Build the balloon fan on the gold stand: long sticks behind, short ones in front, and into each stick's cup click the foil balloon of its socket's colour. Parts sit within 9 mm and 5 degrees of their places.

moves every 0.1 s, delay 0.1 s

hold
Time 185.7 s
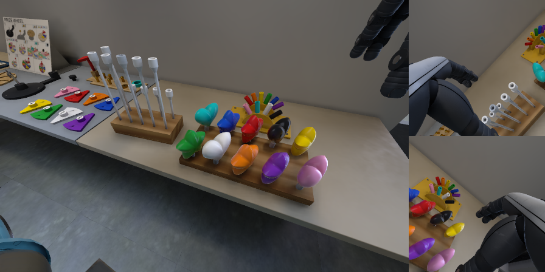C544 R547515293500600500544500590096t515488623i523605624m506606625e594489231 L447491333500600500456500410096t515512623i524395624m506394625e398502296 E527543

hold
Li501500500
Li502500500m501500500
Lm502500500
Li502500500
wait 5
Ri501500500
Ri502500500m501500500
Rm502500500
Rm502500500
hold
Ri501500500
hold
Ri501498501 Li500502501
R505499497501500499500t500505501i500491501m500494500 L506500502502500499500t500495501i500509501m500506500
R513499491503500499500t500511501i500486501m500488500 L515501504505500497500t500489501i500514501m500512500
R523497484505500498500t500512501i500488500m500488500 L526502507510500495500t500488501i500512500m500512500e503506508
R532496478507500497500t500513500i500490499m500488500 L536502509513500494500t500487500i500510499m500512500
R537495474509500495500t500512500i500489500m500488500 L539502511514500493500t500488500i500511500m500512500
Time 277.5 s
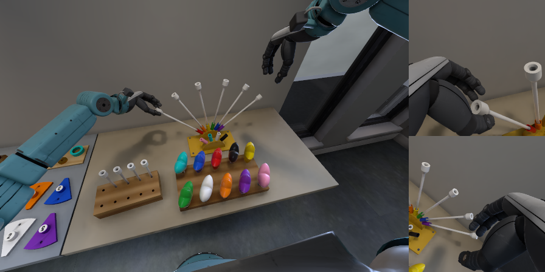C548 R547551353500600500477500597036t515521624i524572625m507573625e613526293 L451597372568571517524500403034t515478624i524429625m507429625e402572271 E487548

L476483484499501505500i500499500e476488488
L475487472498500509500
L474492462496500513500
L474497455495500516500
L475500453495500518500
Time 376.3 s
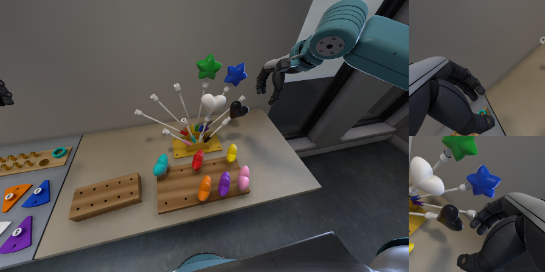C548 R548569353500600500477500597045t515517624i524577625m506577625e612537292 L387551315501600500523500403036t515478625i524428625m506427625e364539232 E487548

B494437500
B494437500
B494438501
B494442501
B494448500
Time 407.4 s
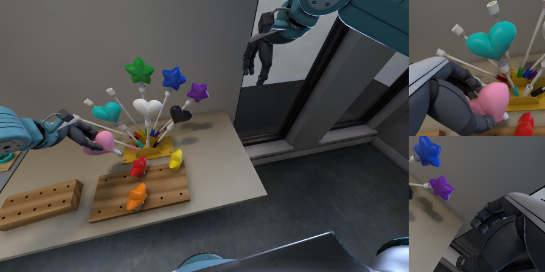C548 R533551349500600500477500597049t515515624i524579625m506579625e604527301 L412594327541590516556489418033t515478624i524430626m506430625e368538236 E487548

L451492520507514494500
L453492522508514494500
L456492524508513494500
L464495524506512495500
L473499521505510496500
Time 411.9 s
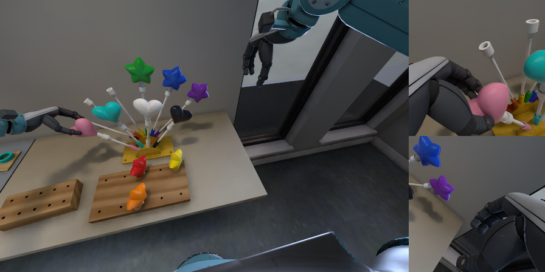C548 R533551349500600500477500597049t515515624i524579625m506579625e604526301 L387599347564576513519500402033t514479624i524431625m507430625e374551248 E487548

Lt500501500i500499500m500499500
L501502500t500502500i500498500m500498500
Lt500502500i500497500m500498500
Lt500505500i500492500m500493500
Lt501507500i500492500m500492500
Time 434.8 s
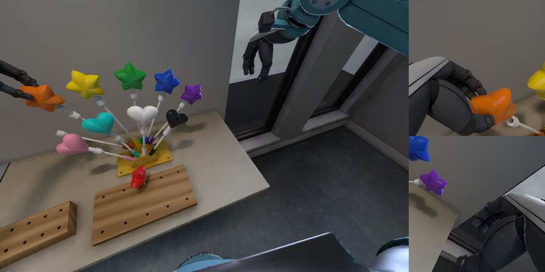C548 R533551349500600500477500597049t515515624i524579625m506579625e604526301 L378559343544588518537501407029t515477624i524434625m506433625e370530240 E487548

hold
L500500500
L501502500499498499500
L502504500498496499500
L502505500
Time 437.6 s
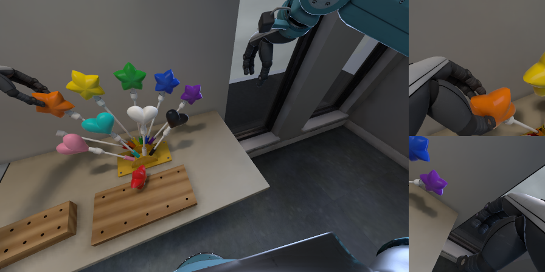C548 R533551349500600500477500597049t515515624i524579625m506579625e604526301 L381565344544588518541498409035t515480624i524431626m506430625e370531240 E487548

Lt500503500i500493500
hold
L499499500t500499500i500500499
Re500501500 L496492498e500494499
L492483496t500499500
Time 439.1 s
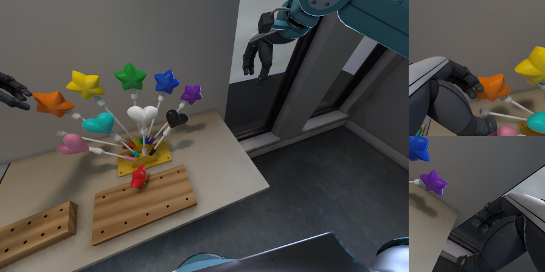C548 R533551349500600500477500597049t515515624i524579625m506579625e604527301 L390557326528594521567497425045t515483624i524423625m506423625e368526230 E487548

L536534487493484504500
L536535488493484504500
L535535488493484504500
L536536490493484504500
L536537493494485504500e526500547
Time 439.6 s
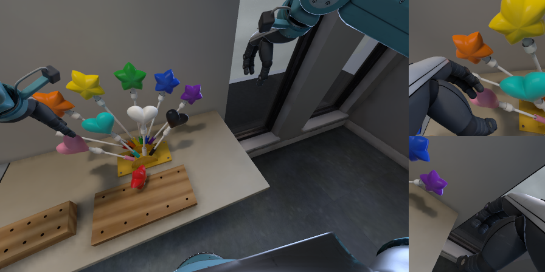C548 R533551349500600500477500597049t515515624i524579625m506579625e604527301 L408575319515598516586495449045t515483624i524423625m506423625e373523244 E487548

L536538496494485504500e533504550
L535538499493486504500e536510549
L534539501493486503500e539518545
L532539503494487503500e539523539
L529539503495489503500e538523532
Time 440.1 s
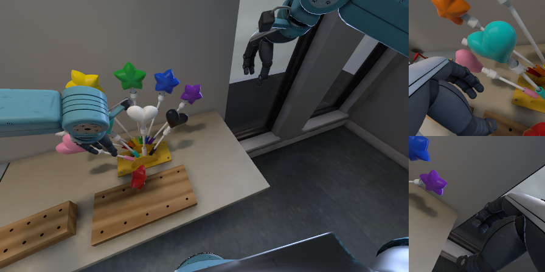C548 R533551349500600500477500597049t515515624i524579625m506579625e604527301 L427595317504600506597497475045t515483624i524423625m506423625e391527270 E487548

L522537502496491502500
L514533501498494502500
L507526500
L502518500500500500500
L500509500
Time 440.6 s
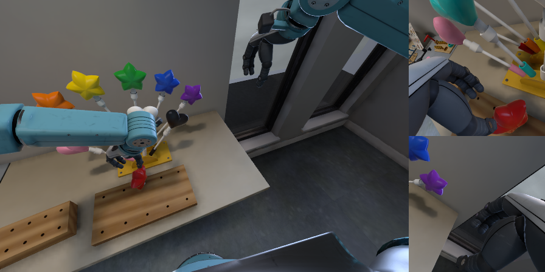C548 R533551349500600500477500597049t515515624i524579625m506579625e604527301 L437614318499600500599501489045t515483624i524423625m506423625e405539281 E487548

hold
hold
L500509500
L500518500500500499500
L500523500
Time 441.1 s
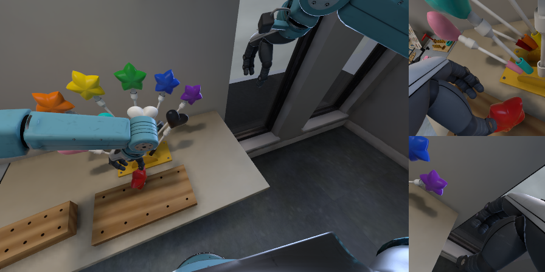C548 R533551349500600500477500597049t515515624i524579625m506579625e604527301 L437618318500600500599500489045t515483624i524423625m506423625e405542282 E487548

L500524500
L500521500
L500517500e505507502
L500510500
hold
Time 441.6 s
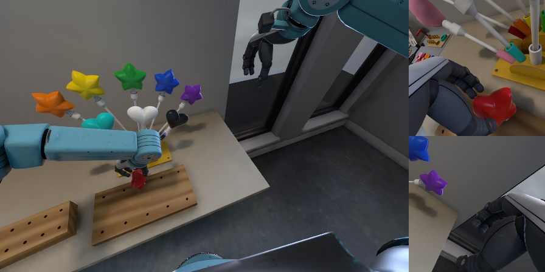C548 R533551349500600500477500597049t515515624i524579625m506579625e604527301 L437630318500600500599500489045t515483624i524423625m506423625e407548282 E487548

hold
Lt500497500i500502500m500502500
Lt500495500i500504500m500504500
Lm500504500
Lt500496500i500504500m500504500
Lt500496500i500504500m500504500
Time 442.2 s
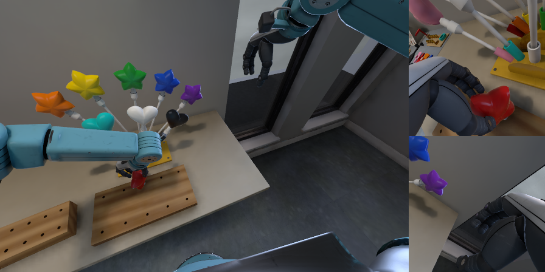C548 R533551349500600500477500597049t515515624i524579625m506579625e604527301 L437630318501600500599499489038t515480624i524427625m506426625e408548282 E487548

Lm500504500
Lt500496500i500503500m500504500
Lt500501500i500503500m500499500
Lt500498500i499500501m500501500
Lt500491498i499502500m500504499
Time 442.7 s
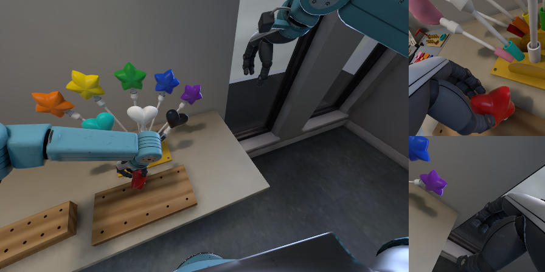C548 R533551349500600500477500597049t515515624i524579625m506579625e604527301 L437630318501600500599500489033t515478625i524431625m506430625e408548282 E487548

Lt501485497i499505499m500507498
Lt501484496i499507498m500507497
L500498500t501484496i499508498m500509497
L500490500
L499479500
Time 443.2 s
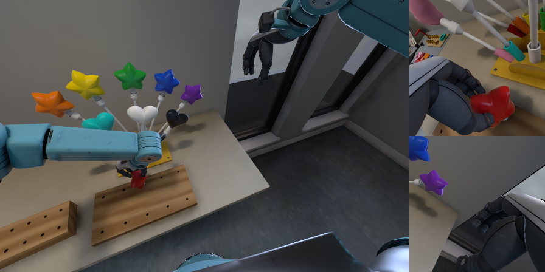C548 R533551349500600500477500597049t515515624i524579625m506579625e604527301 L437629318500600500599500489030t516475624i524431625m506430625e408548282 E487548

L495473498500501500500
L488470496501503500500
L475471492503506499500
L463474489504508498500e457476470
L454477486504510498500e454477461
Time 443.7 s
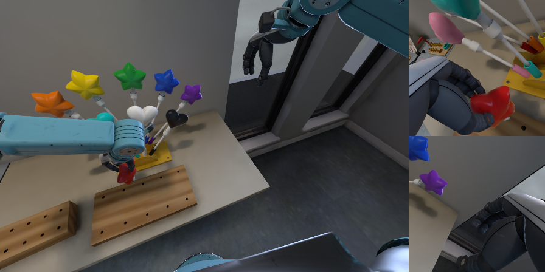C548 R533551349500600500477500597049t515515624i524579625m506579625e604527301 L429615315502600503598499482030t515475624i524431625m506430625e399539278 E487548

L451479485505511498500e452482451
L450481485505511498500e455488444
L450482485505511498500e459492437
L450482486505511497500e464497430
L450482486505512497500
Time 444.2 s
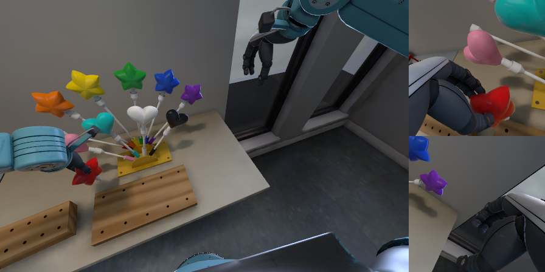C548 R533551349500600500477500597049t515515624i524579625m506579625e604527301 L403604308507599512593497462030t515475624i524431625m506430625e374530250 E487548

L449482488506512497500
L448482490506511497500
L448481496507512496500
L449481501507513495500
L454481511508513494500
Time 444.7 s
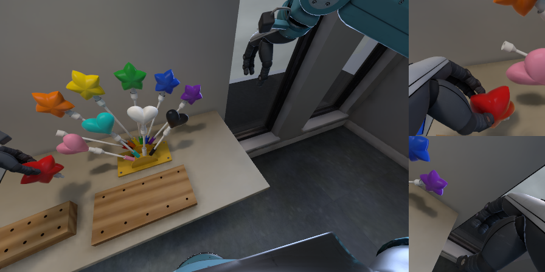C548 R533551349500600500477500597049t515515624i524579625m506579625e604527301 L376594304518596520581497442030t515475624i524431625m506430625e365537212 E487548

L461481519509513493500
L469481525509514492500
L476483528509514491500
L480485528509513491500
L482485527509512490500
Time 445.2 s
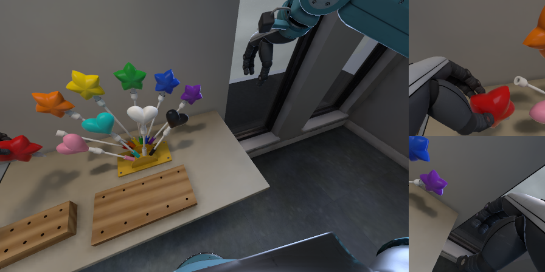C548 R533551349500600500477500597049t515515624i524579625m506579625e604527301 L359584315539588528564496423030t515475624i524431625m506430625e365537209 E487548

L481485525508512489500
L481487523508513489500e503495538
L483489521508512491500
L486491518507510492500
L494498515505507493500
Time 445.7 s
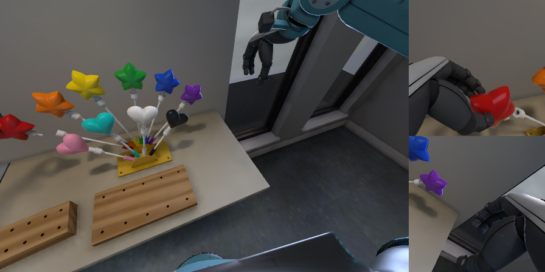C548 R533551349500600500477499597049t515515624i524579625m506579625e604527301 L350576328561574528544498410030t515475624i524431625m506430625e367535228 E487548

L501504512504505495500
L507509508
L509511505e499510500
L506506502
L502502500
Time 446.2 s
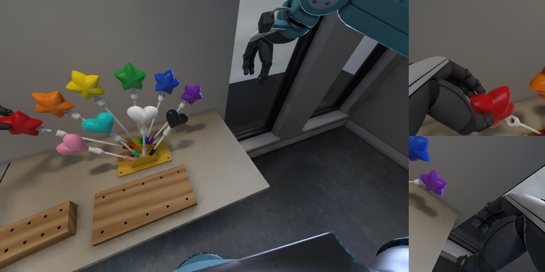C548 R533551349500600500477500597049t515515624i524579625m506579625e604527301 L353579333567569527538499408030t515475624i524431625m506430625e369540239 E487548

L500500500500500500500
hold
hold
hold
L502502500
L504504500501501500500
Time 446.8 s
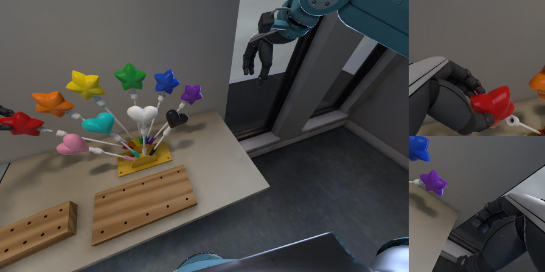C548 R533551349500600500477500597049t515515624i524579625m506579625e604527301 L353579333567569527539499408030t515475624i524431625m506430625e369540238 E487548

L504505499
L503504500
L504503501
L504504502
L504504501
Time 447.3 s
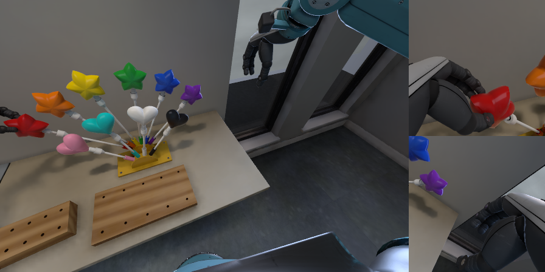C548 R533551349500600500477500597049t515515624i524579625m506579625e604527301 L355582333567569527538500407030t515475624i524431625m506430625e369541237 E487548

L504504502e500506499
L504504501
L504504501t500485497i500508498
L504503502
L504504502
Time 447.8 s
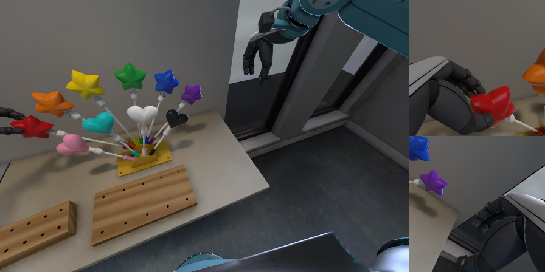C548 R533551349500600500477500597049t515515624i524579625m506579625e604527301 L357584334567569527538500407030t515475624i524431625m506430625e368543236 E487548

L504505502
L505506501
L506506502
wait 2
L503503501
L501501500t502488498i499505499m499506499
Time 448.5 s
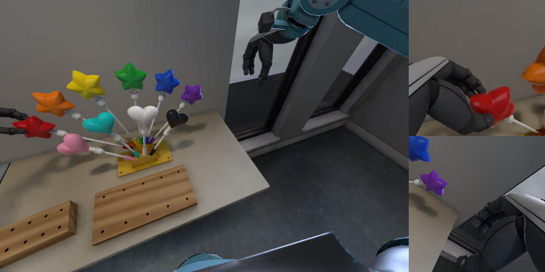C548 R533551349500600501477499597049t515515624i524579625m506579625e604527301 L358584334567569528539501408030t515476624i525431625m506430625e368544236 E487548

Lt500496500i500502500m500502500
L501501501t500501500i500499500m500499500
Lt500501500i500499500
Lt500502500i500498500m500498500
Lt500502500i500497500m500497500
Lt500506500i500494500m500494500
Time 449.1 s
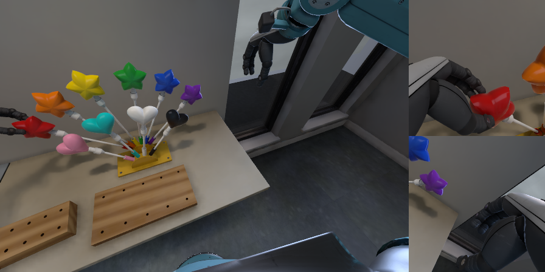C548 R533551349500600500477500597049t515515624i524579625m506579625e604527301 L358584334567569527538500407034t515478625i525430625m506429625e368544236 E487548

Lt500507500i499493500m500493500
Lt501505500i499495500m500496500
hold
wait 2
L499499499
L493493497
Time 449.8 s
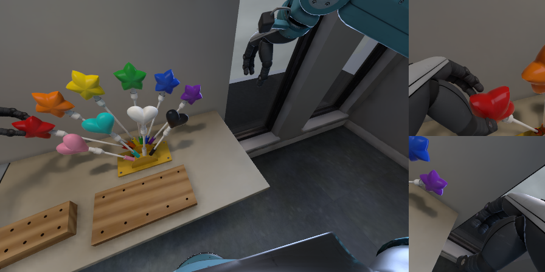C548 R533551349500600500477500597049t515515624i524579625m506579625e604527301 L358584334567569527538500407047t515484625i524422625m506422625e368544236 E487548

L486485494
L483479492500500501500
L486476490499501503500t500502500i500498500m500498500
L498473487498501506500t500507500i500493500m500493500
L512472484497501510500t500511500i500489500m500489500
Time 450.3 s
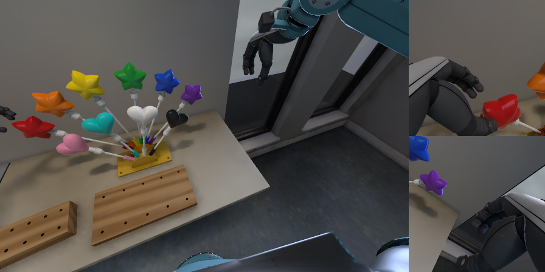C548 R533551349500600500477500597049t515515624i524579625m506579625e604527301 L352576331566570527537500407048t515485625i524422625m506422625e368541236 E487548

L528474481496503514500
L540477479495504517500
L546479479494503517500m500498500
L549482480494503517500
L550483480494504517500
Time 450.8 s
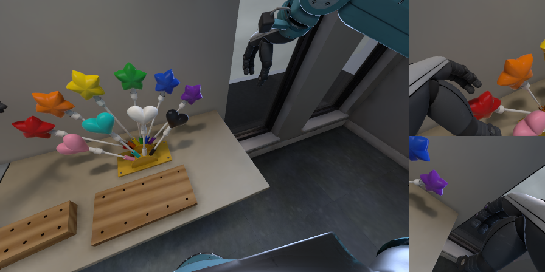C548 R533551349500600500477500597049t515515624i524579625m506579625e604527301 L366564320546587518533502406069t515495625i524411625m506411625e365534219 E487548

L550483480494505517500
L550483480494504518500
L549484481494504517500
L544486483494503515500
L537489485495503513500
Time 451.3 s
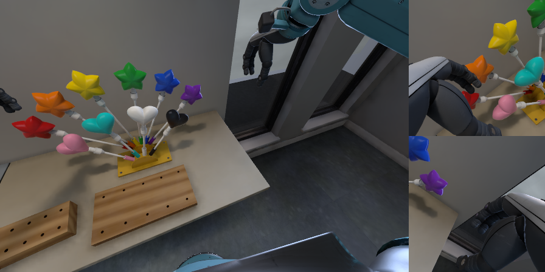C548 R533551349500600500477500597049t515515624i524579625m506579625e604527301 L392555309516599506526502404070t515496625i524411625m506411625e366531217 E487548

L528492488496502509500
L519494492497502506500
L510497496
hold
hold
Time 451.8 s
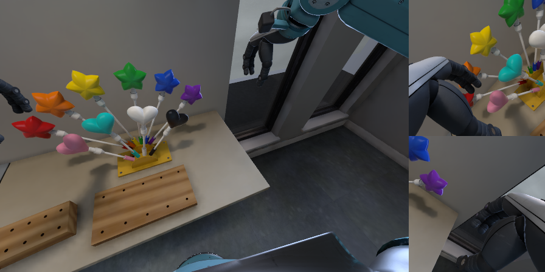C548 R533551349500600500477500597049t515515624i524579625m506579625e604527301 L404551303500600500523500403070t515496625i524411625m506411625e367525224 E487548

L500500500500500500500
hold
hold
hold
hold
hold
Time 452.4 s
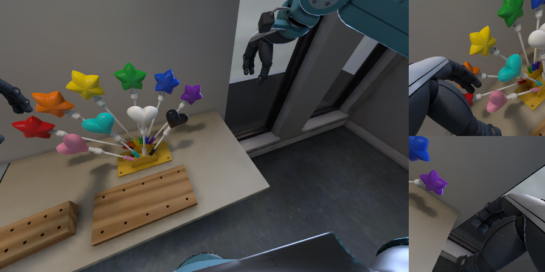C548 R533551349500600500477500597049t515515624i524579625m506579625e604527301 L404551303500600500523500403070t515496625i524411625m506411625e367525224 E487548

hold
hold
hold
hold
hold
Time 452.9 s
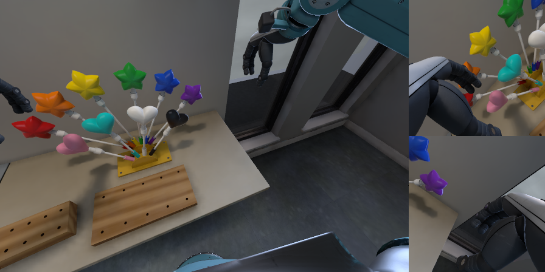C548 R533551349500600500477500597049t515515624i524579625m506579625e604527301 L404551303500600500523500403070t515496625i524411625m506411625e367525224 E487548

done
